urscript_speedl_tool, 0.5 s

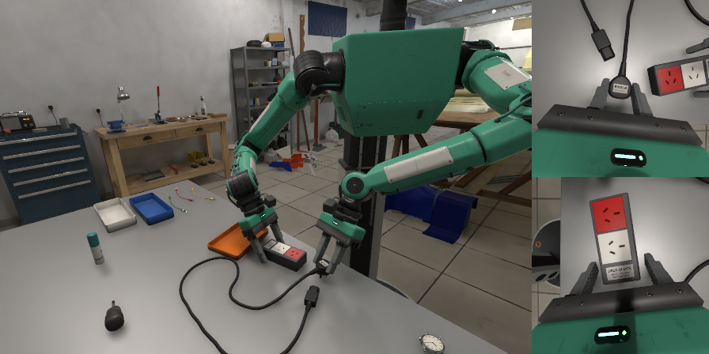R -4 465 660, 36 89 -27, -61 0 -80, 79. L 124 441 563, -43 87 -26, -53 -1 85, 37. Camera 481, -2 34 94, 100 5 0

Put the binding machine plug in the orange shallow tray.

speedl(in_tool([0.069, 0.001, -0.130, 0.07, -0.07, -0.23]), a=5) # right
rq_move(72) # right
speedl(in_tool([-0.002, 0.002, 0.004, 0.00, 0.00, 0.00]), a=5) # left
rq_move(114) # left
